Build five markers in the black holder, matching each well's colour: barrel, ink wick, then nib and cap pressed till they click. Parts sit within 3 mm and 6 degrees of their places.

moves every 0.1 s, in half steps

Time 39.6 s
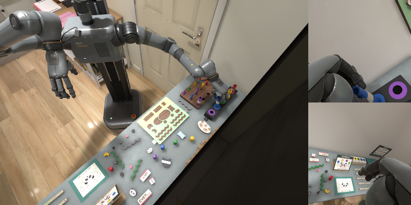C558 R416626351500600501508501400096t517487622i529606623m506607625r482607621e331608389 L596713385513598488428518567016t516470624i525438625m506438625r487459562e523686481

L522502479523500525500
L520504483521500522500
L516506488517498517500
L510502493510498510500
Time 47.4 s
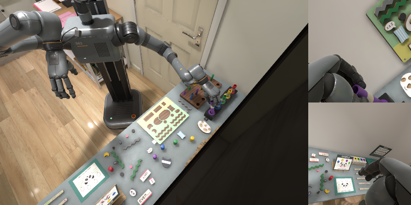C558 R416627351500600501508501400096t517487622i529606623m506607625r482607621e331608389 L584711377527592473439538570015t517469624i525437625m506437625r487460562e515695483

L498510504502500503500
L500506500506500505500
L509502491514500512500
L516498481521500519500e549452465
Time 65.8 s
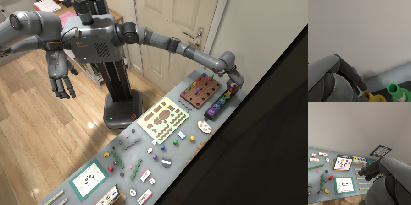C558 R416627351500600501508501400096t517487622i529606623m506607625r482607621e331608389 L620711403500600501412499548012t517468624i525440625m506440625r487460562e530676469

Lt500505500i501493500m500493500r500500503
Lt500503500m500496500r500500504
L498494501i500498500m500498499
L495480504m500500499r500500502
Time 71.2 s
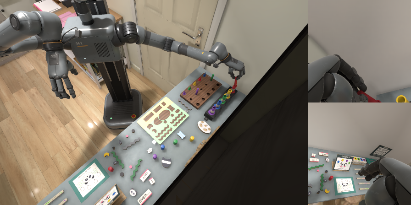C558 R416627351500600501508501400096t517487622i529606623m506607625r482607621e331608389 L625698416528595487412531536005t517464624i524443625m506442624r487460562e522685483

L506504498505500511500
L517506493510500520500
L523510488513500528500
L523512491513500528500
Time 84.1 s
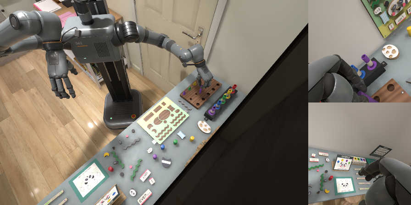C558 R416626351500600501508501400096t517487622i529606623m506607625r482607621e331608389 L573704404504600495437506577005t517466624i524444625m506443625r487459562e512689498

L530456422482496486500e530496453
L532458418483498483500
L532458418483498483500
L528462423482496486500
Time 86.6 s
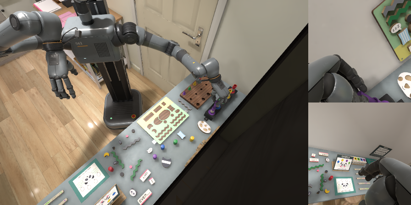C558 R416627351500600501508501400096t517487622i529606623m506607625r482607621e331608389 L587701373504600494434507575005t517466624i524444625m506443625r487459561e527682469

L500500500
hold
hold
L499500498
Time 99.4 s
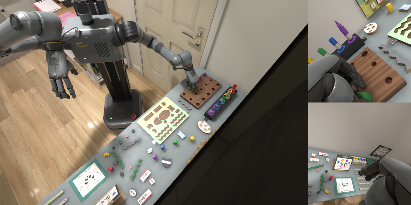C558 R416627351500600501508501400096t517487622i529606623m506607625r482607621e331608389 L560730423500600500437500578019t517471623i525435625m506435625r487460567e490698510

L500514500i500501500m500501500
Lt500496499i500503499m500503499r500500499
L500500500t500500501i500501500m500501500r500500501
Lt500497500i500501500m500501500r500500499
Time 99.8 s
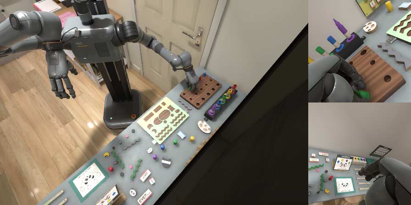C558 R416627351500600501508501400096t517487622i529606623m506607625r482607621e331608389 L560731423500600500437500578016t517469623i525437624m506437624r487460566e489699509

Lt500500501r500500501
Lt500495500i500504500m500505500
L499498498t500495500
Lt500494500i500504500m500505500
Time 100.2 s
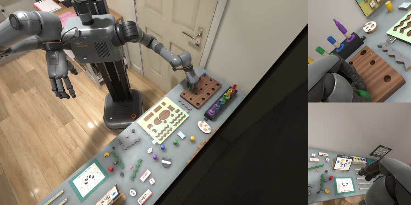C558 R416627351500600501508501400096t517487622i529606623m506607625r482607621e331608389 L560731423500600500437500578010t517467624i525439625m506440625r487460567e489699509

Lt500500499i500499500m500505500
Lt501495498i500501499m500501499r500500499
Lt501491497i500503499m500502498r500500497
L500492500t500493499i500502500m500500499
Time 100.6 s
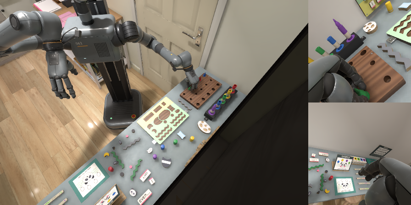C558 R416627351500600501508501400096t517487622i529606623m506607625r482607621e331608389 L560731423500600500437500578008t517465623i525439624m506441624r487460565e489699509

L500478500m500502499r500500497
L513462493t500495499i500503499r500500497
L535448480500496500500r500500497
L557444463500490500500r500500497
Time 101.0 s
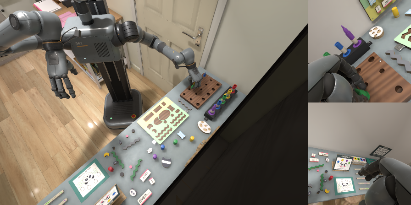C558 R416626351500600501508501400096t517487622i529606623m506607625r482607621e331608389 L565722420500600500436500577009t517465624i525439625m506441625r487460562e495697507

L573450454500488497500r500499498
L581458451499488498500m500503499r500499498
L581462451499488498500t501494498i500503499
L581462451499488498500t501493498i500504499r500499498
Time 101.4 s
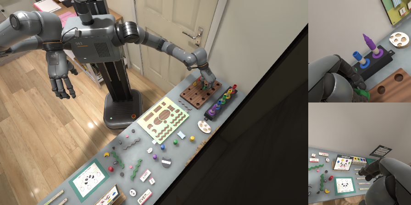C558 R416627351500600501508501400096t517487622i529606623m506607625r482607621e331608389 L582713409500600500429501571008t517465624i525439624m506441625r487459559e510694494

L581462451500488497500t501492498m500504499
L581462451500488497500m500504498r500499498
L584462452498488497500
L578466454498488497500
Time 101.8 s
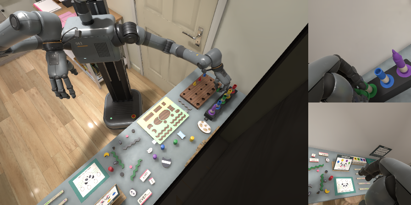C558 R416627351500600501508501400096t517487622i529606623m506607625r482607621e331608389 L598706400501600500424501565008t517465624i525439625m506441624r486457557e523687479

L568476461499488496500
L550492471500490497500
L527512483
L510522493
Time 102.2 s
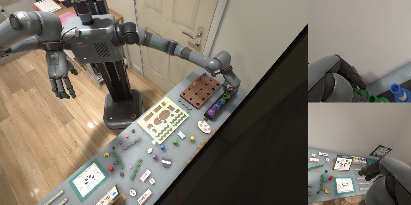C558 R416627351500600501508501400096t517487622i529606623m506607625r482607621e331608389 L609705393502600500420501560008t517465624i525439625m506441624r486457557e528681469

L503514498
hold
hold
L498510504493500500500
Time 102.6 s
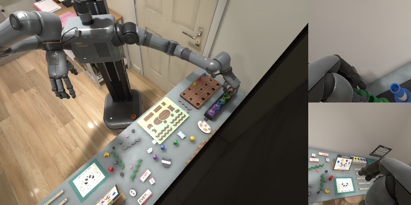C558 R416627351500600501508501400096t517487622i529606623m506607625r482607621e331608389 L609706393502600499420502560008t517465624i525439625m506441624r486457557e527681468

L499518506487500502500t501489496i499506498m500505498
L501520504488500501500t501485494i499508497m500507497
L500522500t501485495
L500530500i499509497m500508497
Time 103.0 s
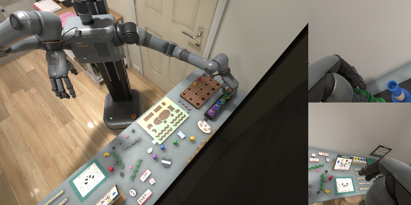C558 R416626351500600501508501400096t517487622i529606623m506607625r482607621e331608389 L609711393502600493420506560007t517464623i525440624m506442624r486457557e525685470

L500536500
L498538501501500502500
L500546503
L503546500
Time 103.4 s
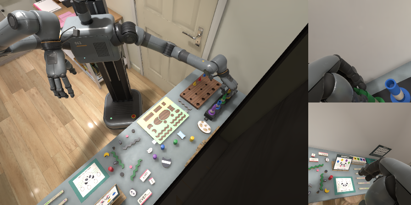C558 R415626351500600501508501400096t517487622i529606623m506607625r482607621e331608389 L609712393503600491420508560006t517464623i525440624m506442624r486457557e524686470

L503542500
L501526502
L501508502
L503492500
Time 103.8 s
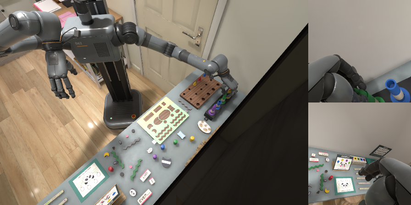C558 R415627351500600501508501400096t517487622i529606623m506607625r482607621e331608389 L609712393502600492420506560006t517464623i525440624m506442624r486457557e525686470

L501478502t502485495i499507498m500507497e508484504
L498476501
hold
hold
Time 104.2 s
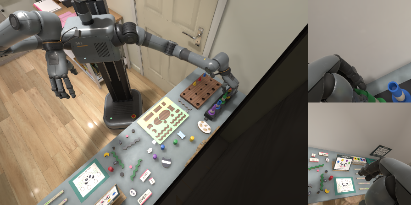C558 R416626351500600501508501400096t517487622i529606623m506607625r482607621e331608389 L609708393501600493420505560007t517464623i525440624m506442624r486457557e526684470

hold
hold
hold
hold
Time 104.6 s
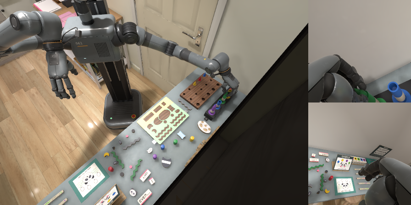C558 R416627351500600501508501400096t517487622i529606623m506607625r482607621e331608389 L609709393501600493420505560007t517464623i525440624m506442624r486457557e526684470

L498508501
L500518500t501488496i500506498m500505498
L500518500t500496499i500502499m500502499
L500508500t500501500i500499500m500499500
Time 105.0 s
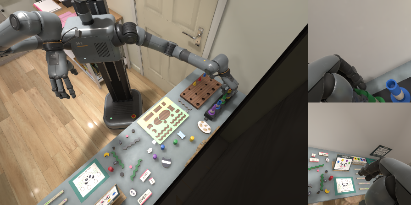C558 R416627351500600501508501400096t517487622i529606623m506607625r482607621e331608389 L609711393501600493420505560007t517465624i525440624m506442624r486457557e525685470

Lt500501500i500499500m500499500
Lt500502500i500498500m500498500
L500502500t500502500i500498500m500498500
Lt500506500i501494500m500494500r500501501
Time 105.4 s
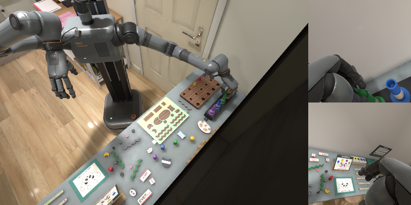C558 R416627351500600501508501400096t517487622i529606623m506607625r482607621e331608389 L609712393501600493420505560013t517468624i525437624m506439624r486457557e525685470

Lt500506500i501492500m500492500r500501505
Li500496500m500494500r500501505
L498492501i500500501m500498500r500501506
L498476501i500502500r500501505
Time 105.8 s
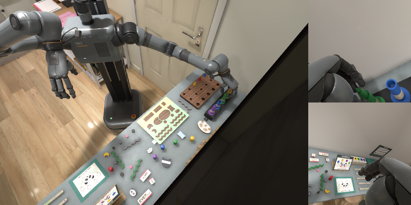C558 R416627351500600501508501400096t517487622i529606623m506607625r482607621e331608389 L609711393501600493420505560024t517473624i525432625m506433624r487459563e525685470

L500452500r500501504
L499424498
L487420509
L465448533503504500500
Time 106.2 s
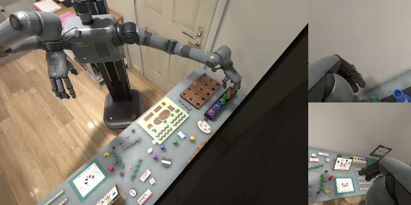C558 R416627351500600501508501400096t517487622i529606623m506607625r482607621e331608389 L608698394501600493420505560023t517473624i525433624m506433624r487460566e527681471

L447484556
L438514567503504500500
L433532571504506502500
L432538569504506502500
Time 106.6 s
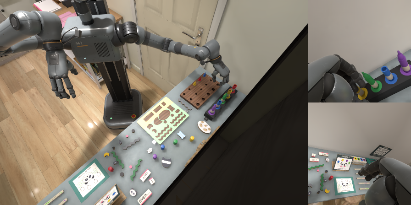C558 R416626351500600501508501400096t517487622i529606623m506607625r482607621e331608389 L594699409501600495422504563023t517473624i525433624m506433624r487460566e520688484

L432538569506506501500
L430538571506506501500e438526572
L431538572504506502500
L433538571504506502500
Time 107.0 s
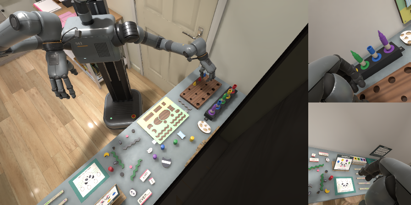C558 R416627351500600501508501400096t517487622i529606623m506607625r482607621e331608389 L579707425501600498425502566023t517473624i525433624m506433624r487460566e506695499

L440544561504506502500
L454560546
L471576528502502503500
L489584513
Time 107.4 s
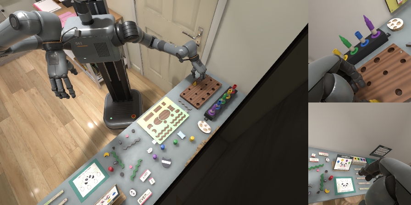C558 R416626351500600501508501400096t517487622i529606623m506607625r482607621e331608389 L570720433500600500427500568023t517473624i525433624m506433624r487460566e492699508

L500576503t500496500i500504500m500504500
L500558500
L500536500t500497499i500501500m500501500
L500516500t501493498i500502499m500502499r500500498
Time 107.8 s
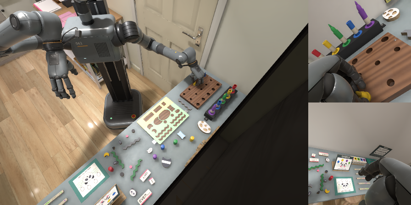C558 R416627351500600501508501400096t517487622i529606623m506607625r482607621e331608389 L570731433500600500427500568017t517469623i525436624m506436624r487460566e488701507

Lt500499500i500501500m500501500r500500501
Lt500497500i500502500m500502500r500500499
Lt500495499i500503500m500503500r500500497
L500500500m500502499r500500497
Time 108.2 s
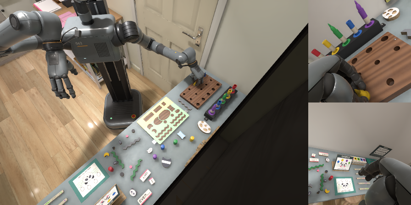C558 R416627351500600501508501400096t517487622i529606623m506607625r482607621e331608389 L570731433500600500427500568012t517467623i525438624m506438624r487460565e487701507

Lt500503501i500499501m500499501r500500502
hold
L499498498t500504501i500499500m500499501
L498494497
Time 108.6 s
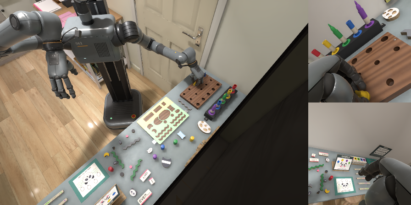C558 R416627351500600501508501400096t517487622i529606623m506607625r482607621e331608389 L570731433500600500427500568015t517469624i525438625m506438625r487460567e487701507

L498492497t500495500i499506500m500505500
Lt500494500i500505500m500506500
Lt500494500i499506500m500506500
Lt500499499i499506499m500501499
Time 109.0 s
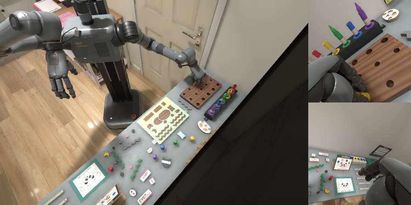C558 R416627351500600501508501400096t517487622i529606623m506607625r482607621e331608389 L570730433500600500427500568007t517466624i524443625m506442626r487460567e488701507

Li499506500
Lt500493498i500501499m500504498
Lt501491498i500502499m500505499r500500497
hold
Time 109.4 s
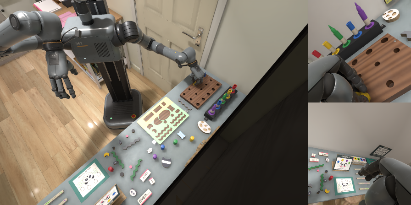C558 R416627351500600501508501400096t517487622i529606623m506607625r482607621e331608389 L570730433500600500427500568005t517466624i524445625m506443625r487460566e488701507

Li500503498r500500497
Lm500504498r500500497
Lt500493498r500500497
hold
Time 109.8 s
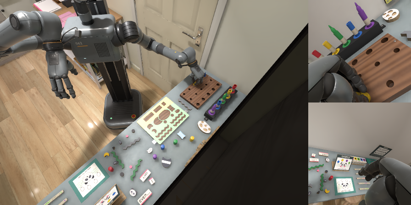C558 R416627351500600501508501400096t517487622i529606623m506607625r482607621e331608389 L570730433500600500427500568005t517465624i524445624m506443625r487460561e488701507

L500494500r500499498
L502480499
L513464493499498498500
L535448480499494498500t500492498i500502500m500505498r500499499
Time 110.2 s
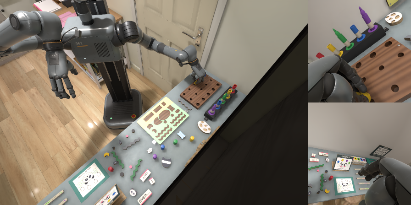C558 R416627351500600501508501400096t517487622i529606623m506607625r482607621e331608389 L572725432500600500426501567005t517465624i524445624m506443625r487459560e490701507

L554442466500492500500
L571450455499490498500r500499499
L581460451499488498500i500503499r500500499
L584464452499488498500t500491498r500500499
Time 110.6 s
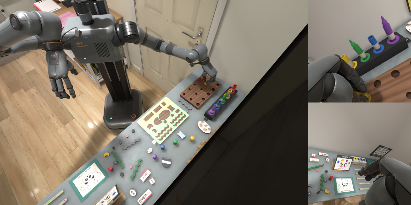C558 R416627351500600501508501400096t517487622i529606623m506607625r482607621e331608389 L588715422500600499421501561005t517465624i524445624m506443625r487458559e505697497

L581462451499488498500m500506497r500500499
L581462451498488497500r500499499
L584462452498488497500t500491497r500499499
L582464450498488497500
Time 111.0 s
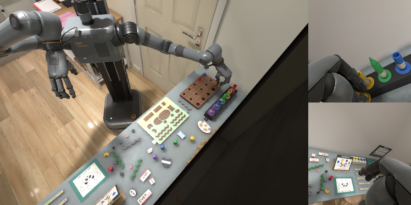C558 R416627351500600501508501400096t517487622i529606623m506607625r482607621e331608389 L606707412501600498416502554004t517464624i524445624m506442625r486457557e519690482

L578468454498488497500
L568476461499488498500
L552490470499492498500
L530510483
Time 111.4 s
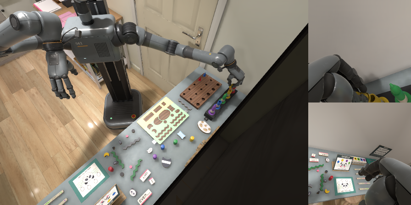C558 R416627351500600501508501400096t517487622i529606623m506607625r482607621e331608389 L619703404501600497412502548004t517465624i524445624m506442625r486457557e528681468

L513524493
L503516498
L500504497499498498500
L499500498
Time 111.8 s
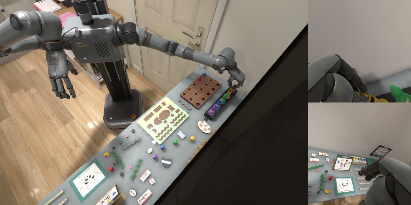C558 R416627351500600501508501400096t517487622i529606623m506607625r482607621e331608389 L620706403502600497412503547004t517465624i524445624m506442625r486457557e528681467

hold
hold
L502504499499500506500
L500510497498500511500t501487496i500504499m500509496
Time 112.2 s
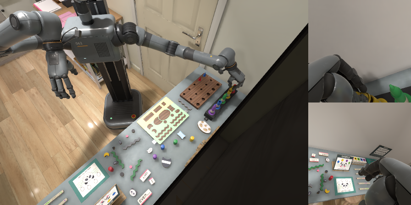C558 R416627351500600501508501400096t517487622i529606623m506607625r482607621e331608389 L620707403499600497412501547004t517464624i524445624m506443625r486457557e528681467

L500514497t501484495i500506498m500511495
L499520498t501484494
L500532500t501484494m500512494r500500499
L501542502
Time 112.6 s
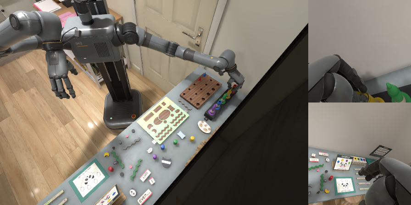C558 R416626351500600501508501400096t517487622i529606623m506607625r482607621e331608389 L620710402498600496412501547003t517464623i524446624m506443625r486457557e528681465

L498550501
L498558501t502483494i499507497m500509496
hold
L504554502503500508500
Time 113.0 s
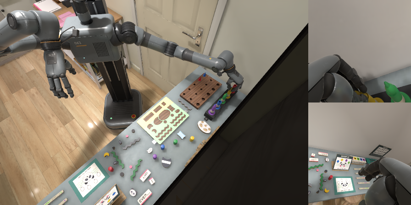C558 R414626351500600501508501400096t517487622i529606623m506607625r482607621e331608389 L619711402501600495412503547003t517464623i524446624m506442624r486457556e527682465

L504538502
L502518503
L502500503
L501486502
